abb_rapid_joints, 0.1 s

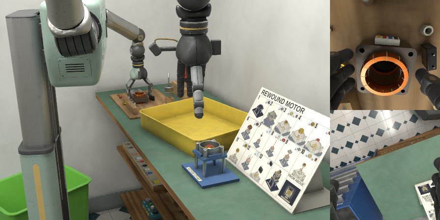R joints 7 133 -14 105 -74 40 12, 362 -558 1228, 0 0 -100, 0 100 0, 126, tips 0 -75 145, 23 74 147, 0 74 147, -23 74 147. L joints 99 97 -132 69 -58 11 -108, 243 749 853, 0 -1 -100, 99 11 0, 86, tips 0 53 145, 23 -51 147, 0 -51 147, -23 -51 147. Torso joints 814. Base. Camera 241 -1492 1528, 6 94 -32, 100 -7 -3
T_ROB_R: MoveAbsJ [7.3,132.9,-13.7,104.6,-73.5,39.9,12.5], vmax, fine, tool0;
T_ROB_R: g_MoveTo 126.1;
T_ROB_R: Set_thumb [0.0,-75.3,145.1];
T_ROB_R: Set_index [23.0,73.6,146.7];
T_ROB_R: Set_middle [0.0,73.6,146.7];
T_ROB_R: Set_ring [-23.0,73.6,146.7];
T_ROB_L: MoveAbsJ [98.7,96.8,-132.4,68.5,-57.6,11.2,-108.2], vmax, fine, tool0;
T_ROB_L: g_MoveTo 85.6;
T_ROB_L: Set_thumb [0.0,52.8,145.2];
T_ROB_L: Set_index [23.0,-51.0,146.8];
T_ROB_L: Set_middle [0.0,-50.5,146.7];
T_ROB_L: Set_ring [-23.0,-50.8,146.8];
Set_torso [813.6];
Set_base [0.0,0.0,0.0];

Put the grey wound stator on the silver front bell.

T_ROB_R: MoveAbsJ [7.4,132.9,-13.8,104.7,-73.5,39.9,12.4], vmax, fine, tool0;
T_ROB_L: MoveAbsJ [97.5,95.4,-135.0,68.0,-54.0,12.9,-106.5], vmax, fine, tool0;
T_ROB_L: g_MoveTo 86.0;
T_ROB_L: Set_index [23.0,-51.4,146.7];
T_ROB_L: Set_middle [0.0,-50.8,146.6];
T_ROB_L: Set_ring [-23.0,-51.1,146.8];
Set_base [0.1,0.3,0.0];
